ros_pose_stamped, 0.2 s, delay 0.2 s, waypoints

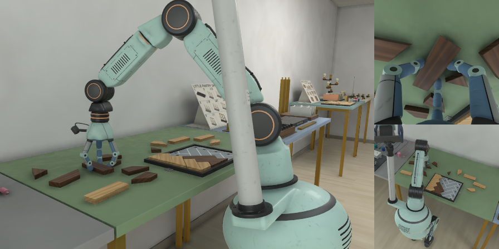R 447 186 817, 1 3 -100, -4 -100 -3, 48, tips 0 -35 146, 24 18 145, -25 17 145. Base. Camera -373 793 1130, 59 -79 -17, -80 -60 2
pose: {position: {x: 0.4475, y: 0.1864, z: 0.8175}, orientation: {x: -1.000, y: 0.022, z: -0.003, w: 0.017}}
gripper: {position: 0.0478}
thumb: {thumb_x: 0.0000, thumb_y: -0.0354, thumb_z: 0.1462}
index: {index_x: 0.0243, index_y: 0.0176, index_z: 0.1451}
middle: {middle_x: -0.0248, middle_y: 0.0174, middle_z: 0.1451}
base: {forward: 0.0000, left: 0.0000, turn_left: 0.000}

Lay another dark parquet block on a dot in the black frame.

pose: {position: {x: 0.4386, y: 0.1677, z: 0.8467}, orientation: {x: -1.000, y: 0.018, z: -0.007, w: 0.019}}
gripper: {position: 0.0328}
thumb: {thumb_x: 0.0000, thumb_y: -0.0250, thumb_z: 0.1440}
index: {index_x: 0.0206, index_y: 0.0098, index_z: 0.1435}
middle: {middle_x: -0.0197, middle_y: 0.0098, middle_z: 0.1434}
base: {forward: 0.0000, left: 0.0004, turn_left: 0.000}
